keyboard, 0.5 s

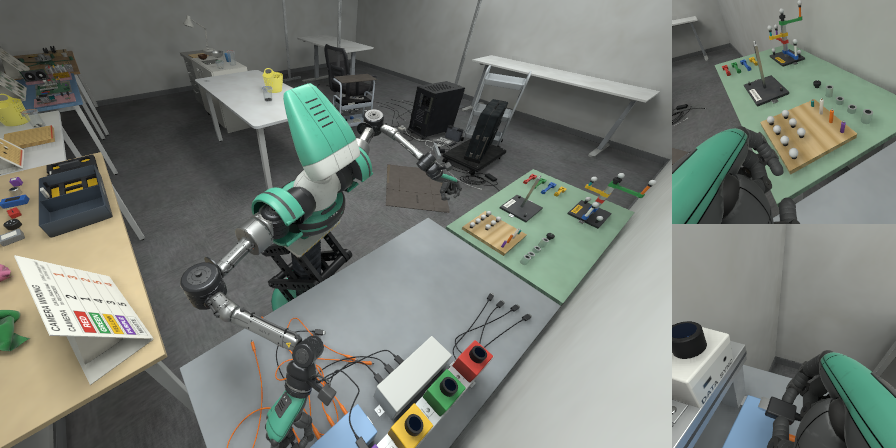R -66 778 112, 29 87 -41, -81 0 -58, 5, tips 18 32 107, 18 60 109, 6 45 62, -10 43 56, -22 42 51. L 537 758 1002, 23 88 -43, -89 1 -46, 14, tips 17 -27 107, 17 -68 108, 6 -43 74, -10 -40 66, -21 -39 59. Base. Camera 1748, 2 68 74, 100 -2 0

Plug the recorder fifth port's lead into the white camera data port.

R> d5 f4 s14 e3 x5 thumb -1 -1 0 L> x1
